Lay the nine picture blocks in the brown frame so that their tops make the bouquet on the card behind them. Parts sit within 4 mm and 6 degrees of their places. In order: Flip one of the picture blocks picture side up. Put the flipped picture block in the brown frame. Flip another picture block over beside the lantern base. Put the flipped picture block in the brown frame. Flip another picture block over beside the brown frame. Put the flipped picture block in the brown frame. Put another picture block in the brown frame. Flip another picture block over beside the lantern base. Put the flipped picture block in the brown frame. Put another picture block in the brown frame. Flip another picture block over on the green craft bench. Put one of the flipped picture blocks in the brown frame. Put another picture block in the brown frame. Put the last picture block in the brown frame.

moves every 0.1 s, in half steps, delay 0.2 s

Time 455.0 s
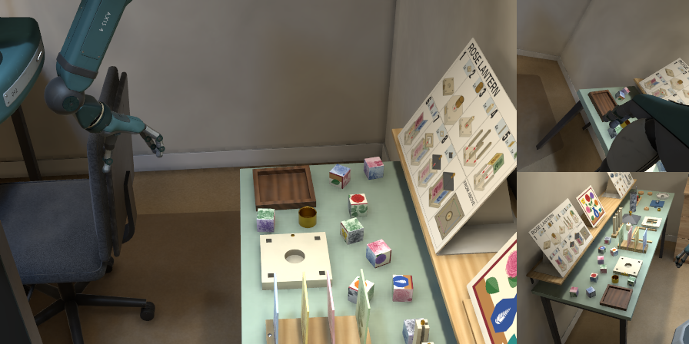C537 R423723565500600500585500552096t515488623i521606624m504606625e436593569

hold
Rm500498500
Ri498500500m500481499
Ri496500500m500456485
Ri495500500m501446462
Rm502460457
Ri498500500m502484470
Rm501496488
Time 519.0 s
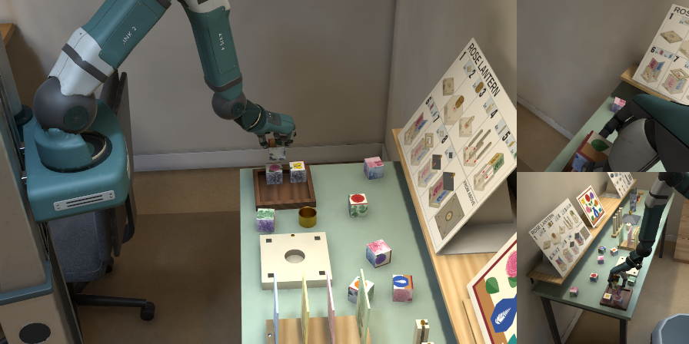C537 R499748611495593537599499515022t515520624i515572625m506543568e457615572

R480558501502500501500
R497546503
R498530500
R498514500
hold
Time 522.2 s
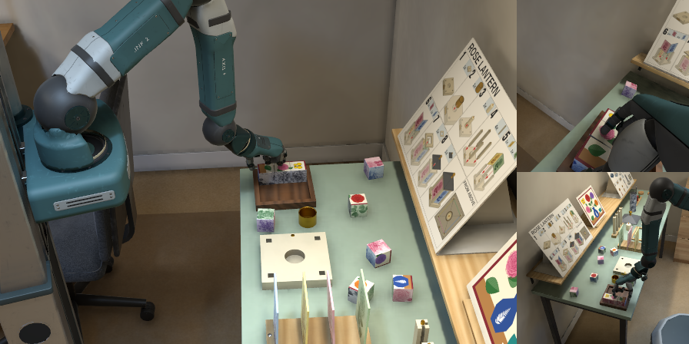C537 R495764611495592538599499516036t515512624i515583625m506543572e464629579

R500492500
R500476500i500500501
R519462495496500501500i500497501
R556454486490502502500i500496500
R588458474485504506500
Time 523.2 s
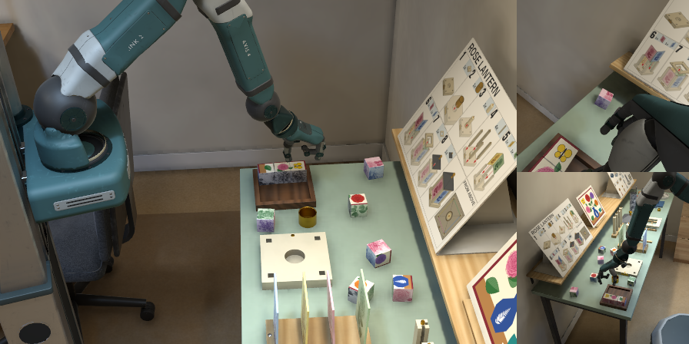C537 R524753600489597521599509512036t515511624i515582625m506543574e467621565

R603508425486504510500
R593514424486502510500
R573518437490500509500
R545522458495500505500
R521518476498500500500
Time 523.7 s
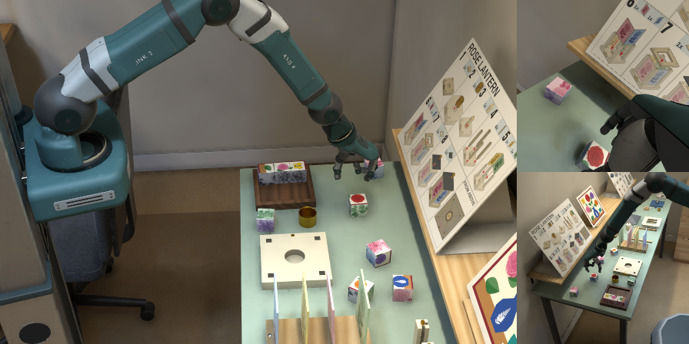C537 R548755583480598510598519508036t515511624i515582625m506543574e476630557

hold
R501500496500500500500
hold
hold
R496522501
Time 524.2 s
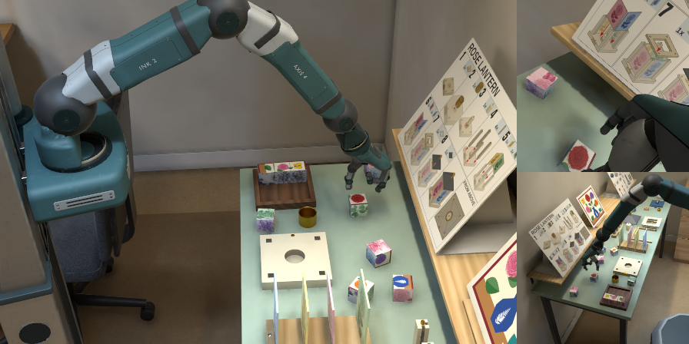C537 R552758579478597508597521507036t515511624i515582625m506543574e479635555

R492542502
R491546504
R491540504500498498500
R490532502
R494522501
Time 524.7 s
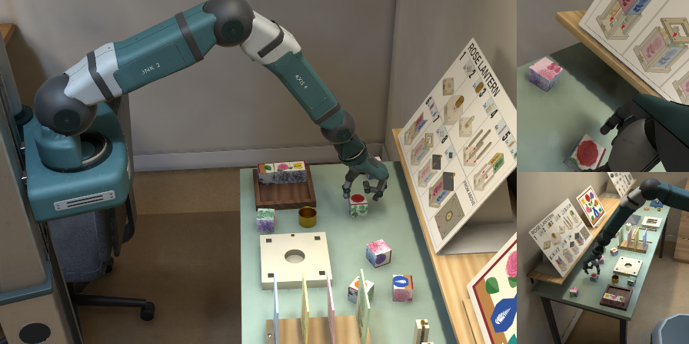C537 R550767580479597508597521508036t515511624i515582625m506543574e481641556

R498512500
hold
R500500500500500500500
hold
Rt500504500i500495500
hold
Rt500504500i500495500
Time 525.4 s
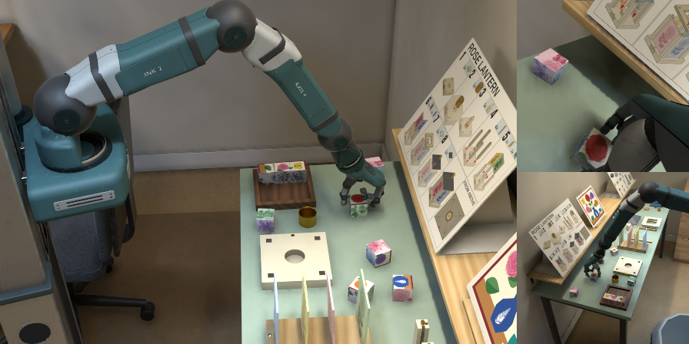C537 R550770580479597508598520508036t515511624i515582625m506543574e482643556

Rt501504500i500495500
Ri500495500
Rt500504500i500495500
Rt500504500i500495500
Rt500501500i500495500
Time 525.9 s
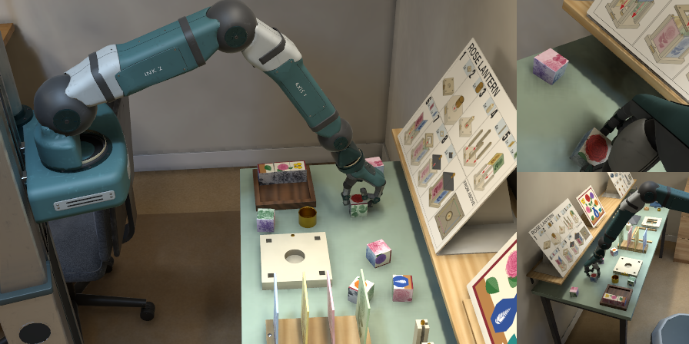C537 R550770580479597508598520508027t515517624i515574625m506543574e482643556

Rt500502500i500497500m500500499
Rt500504499i500497499m500500497
R498500500500498500500t500507499i500496499
R499500502494486499500t500506499m500500497
R501502504487474499500m500500497
R499502506483460496500
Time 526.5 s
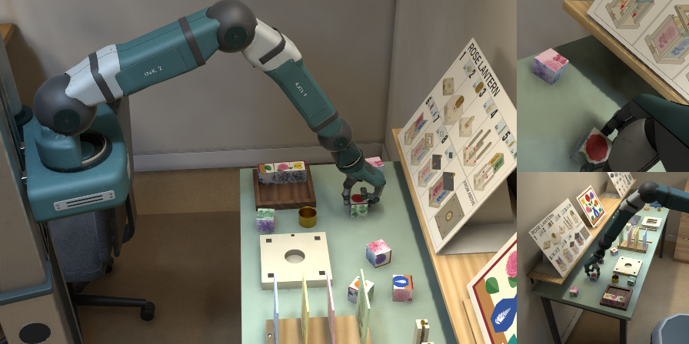C537 R550770580479597507598520509024t515519624i515572625m506543572e482643556

R498500509480450495500
R498500507477448491500
R498502507479448489500
R496502507478448487500
R493502506478448487500
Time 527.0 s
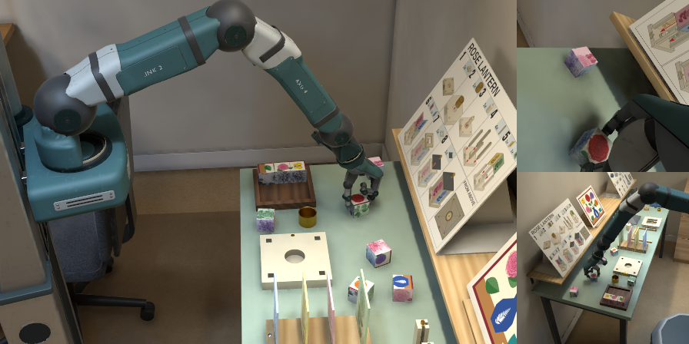C537 R550771580485598484589520541023t515519624i515572625m506543569e482643558

R493502506479450482500
R493502504480450478500
R490502502479452474500
R490504502479454472500
R490504502480456468500
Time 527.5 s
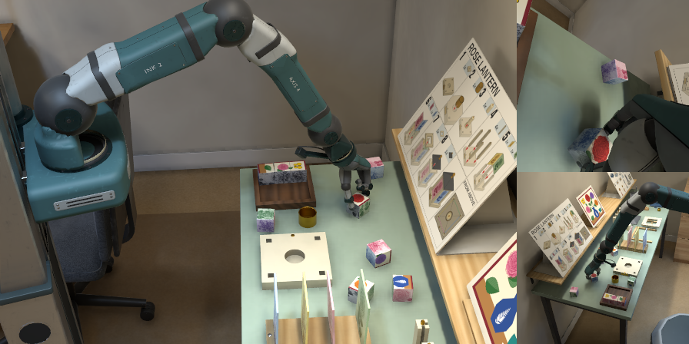C537 R549771581514592464563520575023t515519624i515572625m506543569e480642561

R492506500481462465500
R491506498484470467500
R493504498487476472500
R498502499492488485500
hold
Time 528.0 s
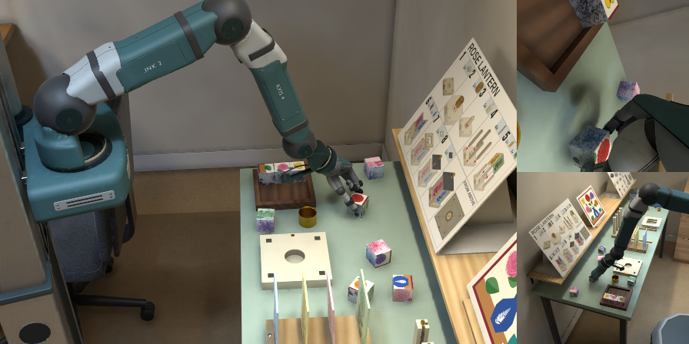C537 R548771581554575461537520591023t515519624i515572625m506543569e480642563

hold
R500500500500500500500t500503500m500500499
Rt500501500i500499500m500500499
Rt500499500i500501500m500500501
Rt500497500i500503500m500500501
Rt500495500i500505500
Rt500492500i500509500m500500502
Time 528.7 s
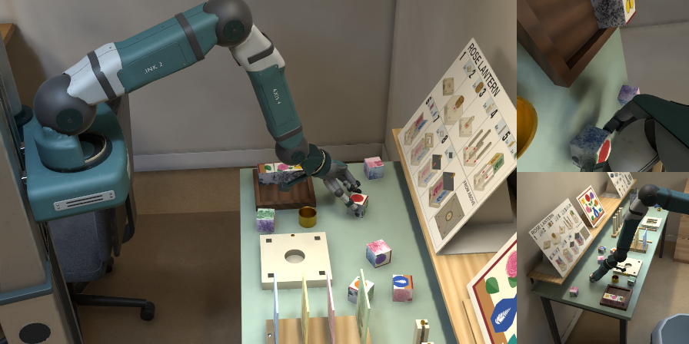C537 R548771581561570462533521592024t515518624i515572625m506543569e480643563

Rt500495500m500500503
Rt500498500m500500504
hold
hold
R500498500
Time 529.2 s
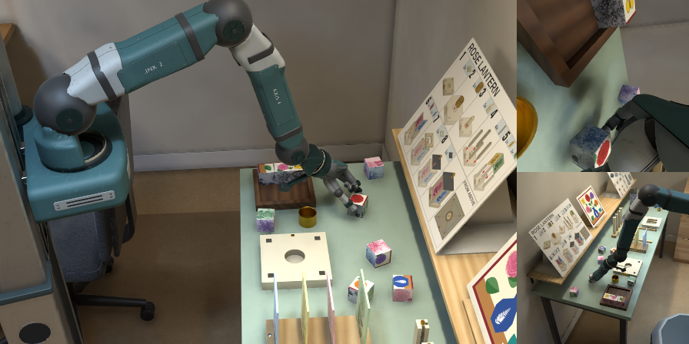C537 R548771581561570462533521592036t515511624i515582625m506543573e480643563

R500486500m500500501
R500470500502502500500
R502462500514514505500
R503466497529530509500
R505476497540542513500
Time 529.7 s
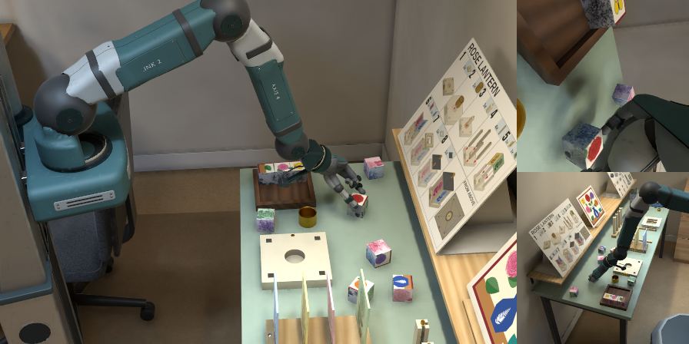C537 R548767581560571462535519592036t515512624i515582625m506543574e479641563

R507486496547550515500
R507494494551554516500
R505496495553556516500
R504496493553554516500
R504498491551554514500
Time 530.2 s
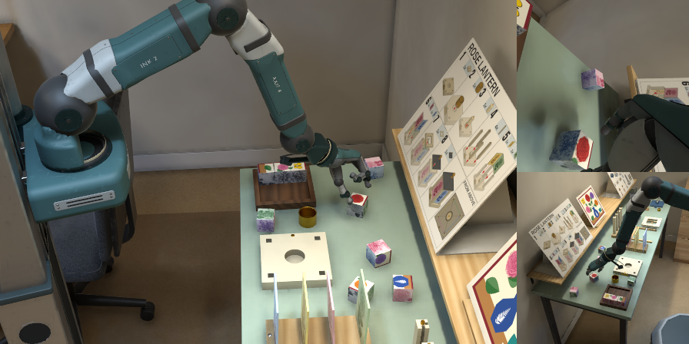C537 R549763581534591476571492570036t515512624i515582625m506543574e478636560

R504498491553554514500
R502500491553554514500
R502502491553554514500
R500504492555554513500
R498504490555554513500
